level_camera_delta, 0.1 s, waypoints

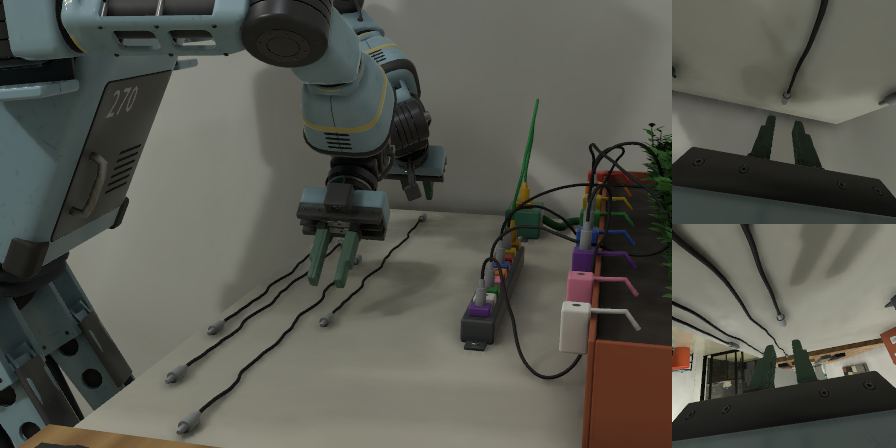R -10 327 1151, -22 67 -71, 96 1 -28, 24. L 153 327 1709, 20 67 71, -96 -1 28, 25. Base. Camera 386, 0 22 98, 100 0 0

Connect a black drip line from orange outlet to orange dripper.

R499510499501500500500 L500512503500500500500 B501500500
